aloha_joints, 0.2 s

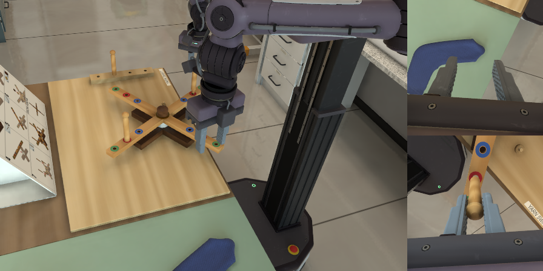R joints 88 51 -117 132 -68 -20 116, 291 -174 987, 0 1 -100, 78 -62 0, 18. L joints 120 60 -125 111 -77 11 61, 443 302 1120, 0 0 -100, -97 -24 0, 44. Torso joints 888. Base. Camera 724 844 1674, -33 -68 -66, -93 36 9
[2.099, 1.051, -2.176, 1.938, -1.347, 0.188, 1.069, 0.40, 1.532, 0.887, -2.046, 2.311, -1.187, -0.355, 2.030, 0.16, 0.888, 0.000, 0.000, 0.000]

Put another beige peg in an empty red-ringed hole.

[2.099, 1.051, -2.176, 1.937, -1.347, 0.189, 1.068, 0.40, 1.527, 0.878, -2.049, 2.306, -1.189, -0.366, 2.036, 0.00, 0.888, 0.000, 0.000, 0.000]
